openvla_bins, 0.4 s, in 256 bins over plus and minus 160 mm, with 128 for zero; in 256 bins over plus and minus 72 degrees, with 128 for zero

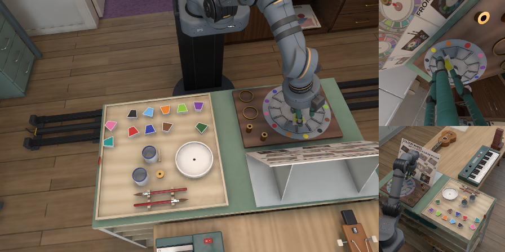R 392 -36 896, 39 42 82, -92 27 30, 44. Base. Camera 880, -7 -50 -87

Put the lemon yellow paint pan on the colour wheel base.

153 139 143 128 128 128 9 128 128 128
